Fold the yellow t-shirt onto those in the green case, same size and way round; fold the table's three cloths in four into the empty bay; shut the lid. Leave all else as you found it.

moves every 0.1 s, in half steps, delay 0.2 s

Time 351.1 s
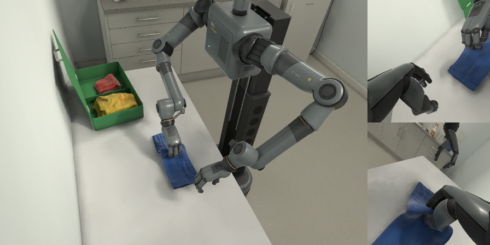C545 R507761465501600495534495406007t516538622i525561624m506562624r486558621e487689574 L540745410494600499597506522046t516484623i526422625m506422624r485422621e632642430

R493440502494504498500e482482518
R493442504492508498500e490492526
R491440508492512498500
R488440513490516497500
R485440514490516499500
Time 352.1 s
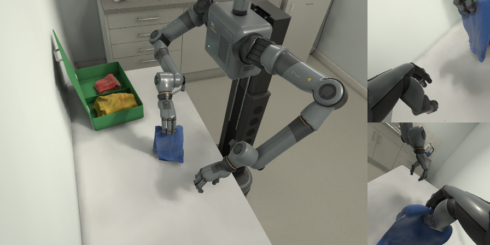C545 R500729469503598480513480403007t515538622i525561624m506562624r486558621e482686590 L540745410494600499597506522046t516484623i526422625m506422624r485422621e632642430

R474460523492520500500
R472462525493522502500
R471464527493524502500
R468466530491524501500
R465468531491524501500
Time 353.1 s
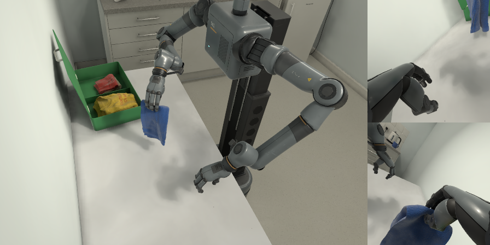C545 R483709484490594466476465410007t514538622i525561624m506562624r486558621e491691609 L540745410494600499597506522046t516484623i526422625m506422624r485422621e632642430

R464486535494518500500
R471490527496514501500e514500523
R480494519498510501500e507498517
R489496509498506501500e504500507
Re501502502
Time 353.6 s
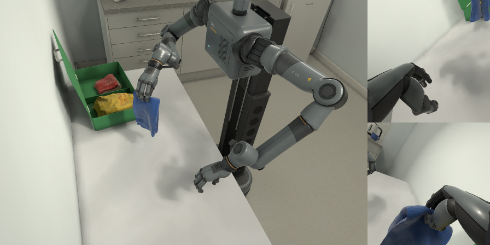C545 R473705493483592464462460417007t514538622i525561624m506562624r486558621e496692618 L540745410494600499597506522046t516484623i526422625m506422624r485422621e632642430

R500500500
hold
hold
hold
hold
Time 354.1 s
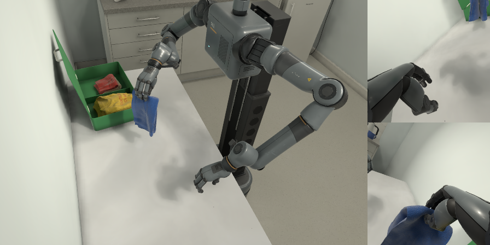C545 R472705493482591463461459418007t514538622i525561624m506562624r486558621e496692619 L540745410494600499597506522046t516484623i526422625m506422624r485422621e632642430

hold
hold
hold
hold
hold
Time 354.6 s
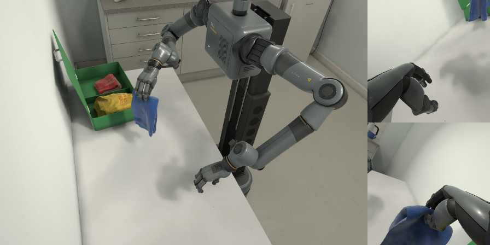C545 R472705493482591463461459418007t514538622i525561624m506562624r486558621e496692619 L540745410494600499597506522046t516484623i526422625m506422624r485422621e632642430

hold
hold
hold
hold
hold
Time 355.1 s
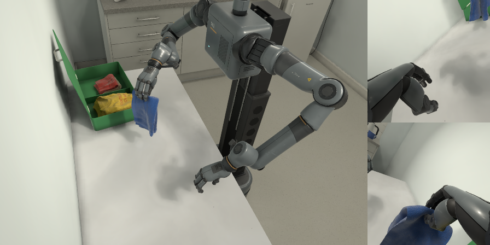C545 R472705493482591463461459418007t514538622i525561624m506562624r486558621e496692619 L540745410494600499597506522046t516484623i526422625m506422624r485422621e632642430

hold
hold
hold
hold
hold
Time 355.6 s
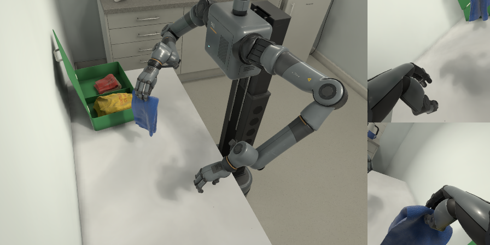C545 R472705493482591463461459418007t514538622i525561624m506562624r486558621e496692619 L540745410494600499597506522046t516484623i526422625m506422624r485422621e632642430

hold
hold
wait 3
R499498502
R493496508500502500500
R487496517500504500500
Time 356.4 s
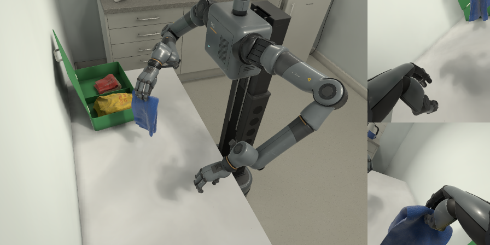C545 R472705494482591463461459418007t514538622i525561624m506562624r486558621e496692619 L540745410494600499597506522046t516484623i526422625m506422624r485422621e632642430

R477494528498506501500
R470490537498508501500
R463486547498510501500
R459486552497510503500
R456486554497512503500
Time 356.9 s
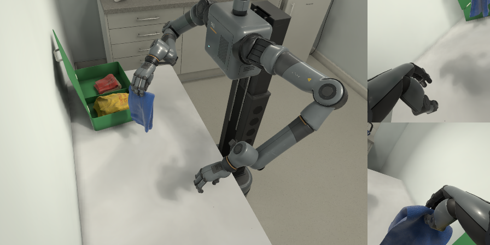C545 R467703500480591463457458420007t514538622i525561624m506562624r486558621e498690624 L540745410494600499597506522046t516484623i526422625m506422624r485422621e632642430

R456488554497512503500
R456490556498512501500
R456490556498512501500
R456490556495512503500e520470537
R456492556495512503500e522472536
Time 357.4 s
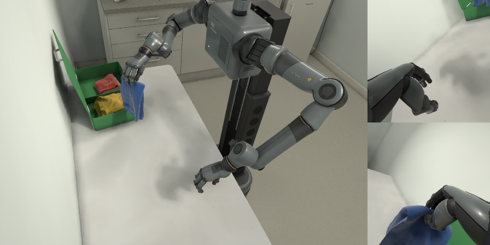C545 R455700515474589463450455426007t514538622i525561624m506562624r486558621e503684635 L540745410494600499597506522046t516484623i526422625m506422624r485422621e632642430

R456492556497512503500e522476530
R456494554497512503500e523480526
R456496554497510503500e522482523
R456498556498510501500
R456500556498512501500
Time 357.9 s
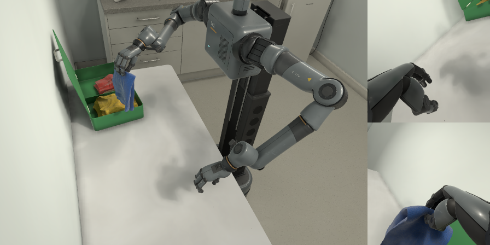C545 R443697530468587463444451433007t514538622i525561624m506562624r486558621e508676645 L540745410494600499597506522046t516484623i526422625m506422624r485422621e632642430

R456498556499510504500
R455500557499510502500
R455500557499510502500
R457502558498510501500
R457500558498508501500r500498499
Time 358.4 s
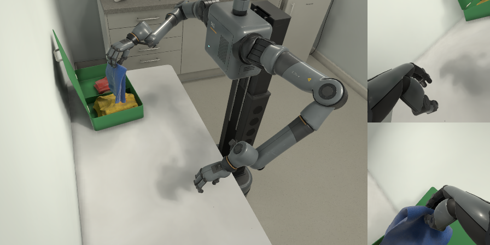C545 R431697545464586464439449439007t514538622i525561624m506562624r486558621e514671650 L540745410494600499597506522046t516484623i526422625m506422624r485422621e632642430

R457500560499508504500
R457502560499510504500
R457502560499510502500
R455502557499510502500
R456500556499510502500
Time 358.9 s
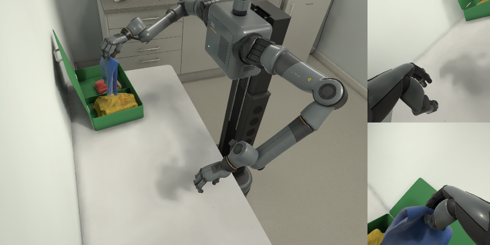C545 R419698561459585466435447445007t514538622i525561624m506562624r486558621e517667653 L540745410494600499597506522046t516484623i526422625m506422624r485422621e632642430

R456502556499510502500
R456502556498510501500
R457502552498508501500
R456502549499510502500
R454504549499510504500
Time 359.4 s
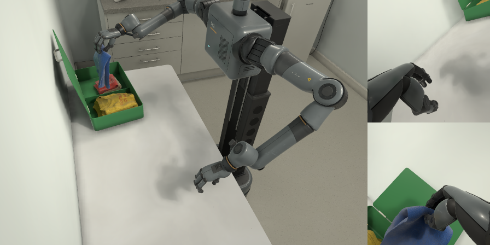C545 R407698576456584468432445452007t514538622i525561624m506562624r486558621e517664655 L540745410494600499597506522046t516484623i526422625m506422624r485422621e632642430

R454508547499508504500
R453514544499506502500
R453522538499504504500
R452532535497504503500
R455538530
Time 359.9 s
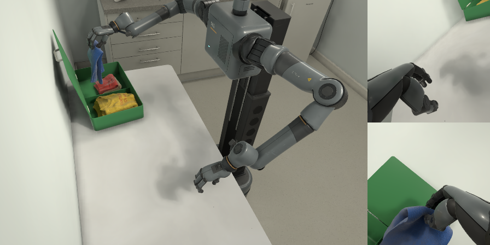C545 R394700589452582470430443457007t514538622i525561624m506562624r486558621e514663653 L540745410494600499597506522046t516484623i526422625m506422624r485422621e632642430

R460536528499504502500
R471526520
R481518513499502502500
R491508508
hold
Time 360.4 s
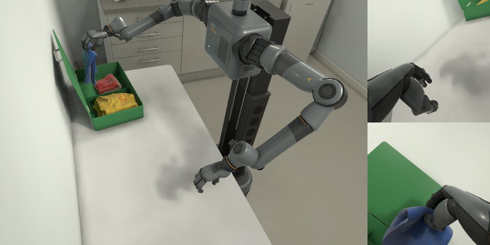C545 R384709596450581471430442459007t514538622i525560624m506562624r486558621e507666649 L540745410494600499597506522046t516484623i526422625m506422624r485422621e632642430

R500498500
hold
hold
hold
hold
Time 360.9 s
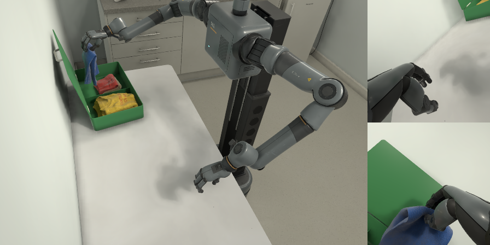C545 R383710596449581471430441459007t514538622i525560624m506562624r486558621e506666648 L540745410494600499597506522046t516484623i526422625m506422624r485422621e632642430

hold
hold
hold
hold
hold
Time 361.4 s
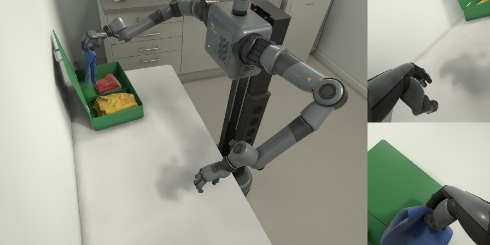C545 R383710596449581471430441459007t514538622i525560624m506562624r486558621e506666648 L540745410494600499597506522046t516484623i526422625m506422624r485422621e632642430

hold
hold
hold
hold
hold
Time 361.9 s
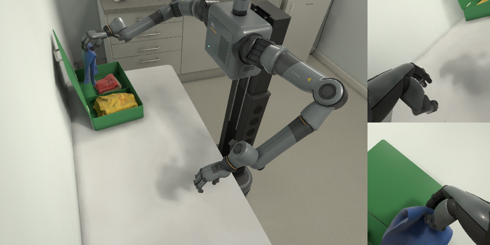C545 R383710596449581471430441459007t514538622i525560624m506562624r486558621e506666648 L540745410494600499597506522046t516484623i526422625m506422624r485422621e632642430

hold
hold
hold
hold
hold
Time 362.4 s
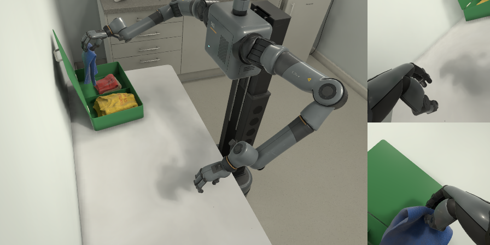C545 R383710596449581471430441459007t514538622i525560624m506562624r486558621e506666648 L540745410494600499597506522046t516484623i526422625m506422624r485422621e632642430

hold
hold
hold
hold
hold
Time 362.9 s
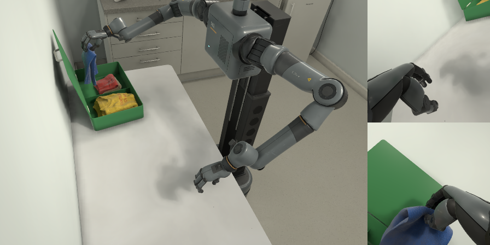C545 R383710596449581471430441459007t514538622i525560624m506562624r486558621e506666648 L540745410494600499597506522046t516484623i526422625m506422624r485422621e632642430

hold
hold
hold
hold
hold
hold
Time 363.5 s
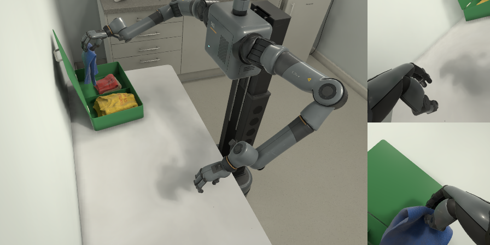C545 R383710596449581471430441459007t514538622i525560624m506562624r486558621e506666648 L540745410494600499597506522046t516484623i526422625m506422624r485422621e632642430

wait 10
R498504499
R495508496500498500500
R492514493500496500500
R488516492500494500500
R486518491500494500500
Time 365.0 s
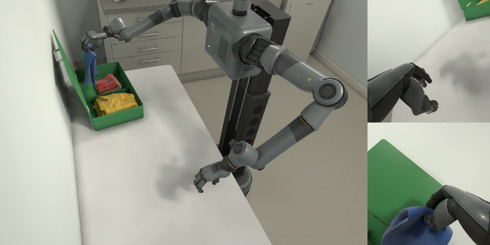C545 R383711596450581470430442459007t514538622i525560624m506562624r486558621e505666648 L540745410494600499597506522046t516484623i526422625m506422624r485422621e632642430

R482518490500494500500
R483520488498494499500
R479516487498494499500
R475514486500494500500
R473510485502492501500
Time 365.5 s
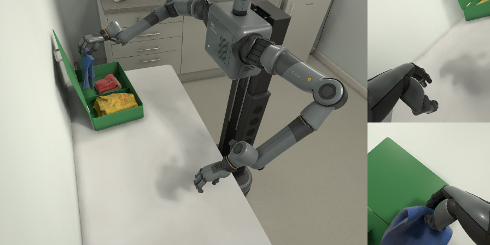C545 R379716593451581467433441455007t514538622i525561624m506562624r486558621e499665644 L540745410494600499597506522046t516484623i526422625m506422624r485422621e632642430

R472510487501492498500
R472510489501494498500
R476512489501494498500r500499500
R481514492500494500500
R485520493502496499500
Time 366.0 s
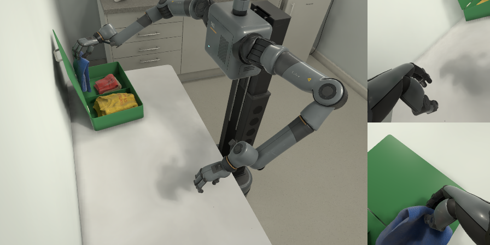C545 R372719589455582464435442450007t515538622i525561624m506562624r486558621e489663635 L540745410494600499597506522046t516484623i526422625m506422624r485422621e632642430

R489526495503500497500
R494526498503502497500
R500524500503502497500
R509520505503504497500
R518516510503506497500
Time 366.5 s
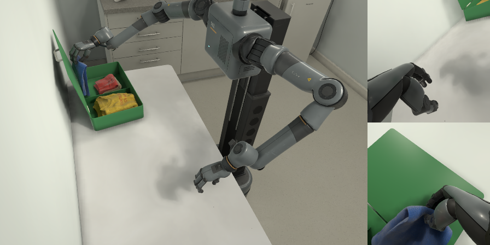C545 R368725588457583465435445447007t515538622i525561624m506562624r486558621e484666628 L540745410494600499597506522046t516484623i526422625m506422624r485422621e632642430

R525514514503506497500
R529512513503506497500
R529512513
R528512511501504496500
R524512511501506496500
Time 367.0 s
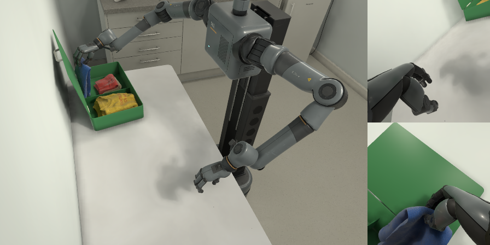C545 R373729590458585469431448449007t515538622i525560624m506562624r486558621e488666633 L540745410494600499597506522046t516484623i526422625m506422624r485422621e632642430

R524512511503506497500
R526514512503504497500
R524512510501504496500
R522510509501504498500
R519508508501504498500
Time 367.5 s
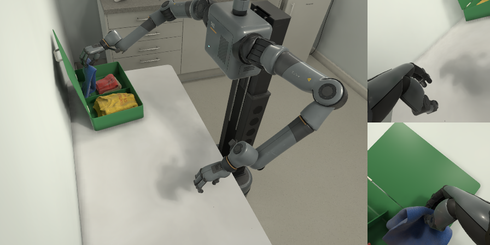C545 R380733594460587473428451451007t514538622i525560624m506562624r486558621e494668639 L540745410494600499597506522046t516484623i526422625m506422624r485422621e632642430

R515508505
R509504505501502498500
R506502502
hold
hold
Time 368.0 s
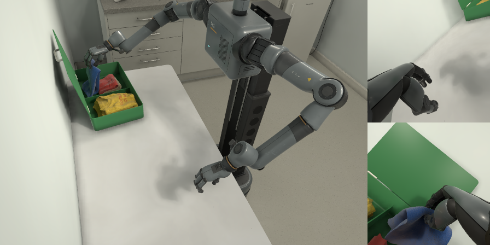C545 R385735596460588474426453453007t514538622i525560624m506562624r486558621e499669642 L540745410494600499597506522046t516484623i526422625m506422624r485422621e632642430

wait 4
R504502501
R509502505502502499500
R515504507503502497500
R519506508504504495500
R522508511504504495500
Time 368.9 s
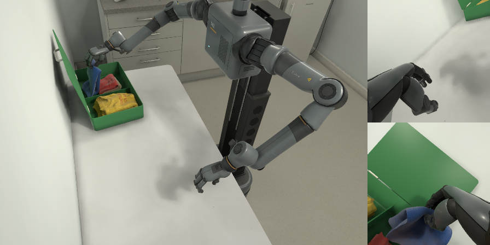C545 R386736596461589475425454453007t514538622i525560624m506562624r486558621e500670642 L540745410494600499597506522046t516484623i526422625m506422624r485422621e632642430

R526510512504504495500
R526512512504504493500
R526512510502504492500
R522512511502504492500
R524516511505504491500
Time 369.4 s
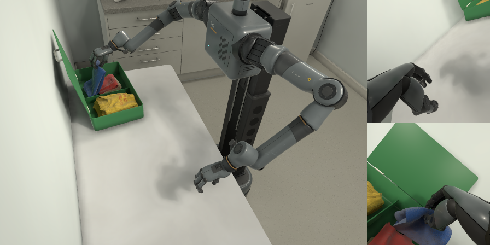C545 R392738599465591480421459454007t514538622i525560624m506561624r486558621e504669646 L540745410494600499597506522046t516484623i526422625m506422624r485422621e632642430

R522516509505504491500
R522516509505504491500
R522518509505502491500
R522520511505502491500
R520520510505504491500m500495499
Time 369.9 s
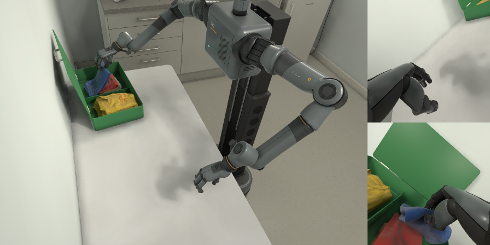C545 R398742602471594484417467455007t514537622i525560623m506561624r486558621e507668648 L540745410494600499597506522046t516484623i526422625m506422624r485422621e632642430

R519520508505504489500
R519520508505504489500t504514495i499493498r500498500
R519520508505502489500
R519524508506502487500m500495498
R515522507509502486500i499493498
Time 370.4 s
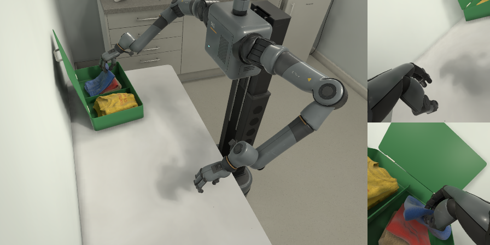C545 R403748604479597489413476457007t514537622i525559623m506560624r486558621e508666649 L540745410494600499597506522046t516484623i526422625m506422624r485422621e632642430

R515524507507502483500
R515524507507502483500
R513524506509502486500t504515495
R513526504509500484500m500495499
R511524505507500483500i499493498r500498499
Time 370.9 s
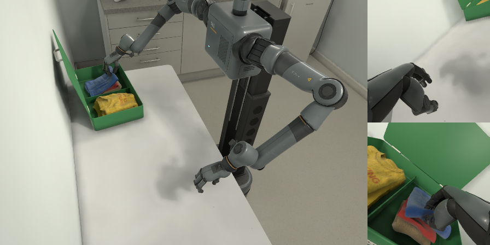C545 R408755606492600496410491457006t514536622i525558623m506560624r487557622e503660648 L540745410494600499597506522046t516484623i526422625m506422624r485422621e632642430

R507520504507500485500t504516495
R506516502505500489500
R504510501504500493500t505517494i499493498m500495499
R502504501r500498500
Rt504518494
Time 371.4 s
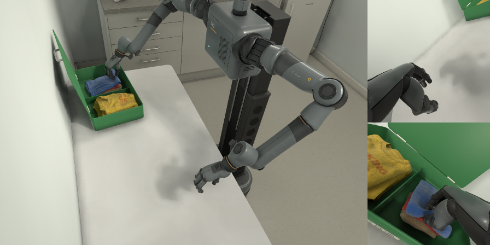C545 R411761608505600502410505457006t514536623i524557624m506559624r487556621e497657644 L540745410494600499597506522046t516484623i526422625m506422624r485422621e632642430

R500500500i499492497m500495498r500498500
hold
R500500500501500498500m500494498r500498499
hold
hold
hold
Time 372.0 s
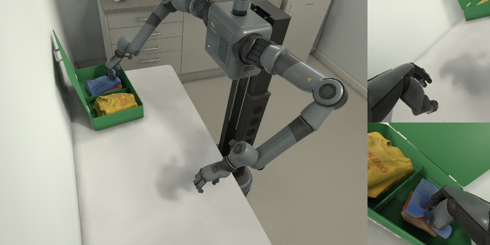C545 R411761608507600503410507457006t514535623i524557624m506558624r487555621e496657644 L540745410494600499597506522046t516484623i526422625m506422624r485422621e632642430

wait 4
Rm500495498
R500500500501500498500t504516495i499494498
Rt504515495m500496498
R502500501502500499500t504511497i500496499m500497499r500500499
R502500501503500497500t503503499i500501500m500501500r500504500
R502498501501500496500t502496500i500505501m500504500r499508500
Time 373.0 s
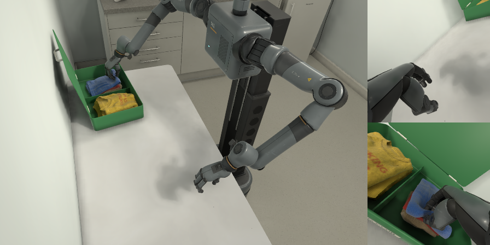C545 R411761608507600503410508457006t514535623i524557624m506558624r487555621e495657643 L540745410494600499597506522046t516484623i526422625m506422624r485422621e632642430

R500498500501500496500t502498500i500503500m500502500r500505500
R500498500501500496500t502494500i501506500m500506500r499507500
Rt501497500i500504500m500503500r500503500
R502498501501500498500t501493499i501506500m500506500r499506500
R502496501t500498500i500502500m500502500r500502500
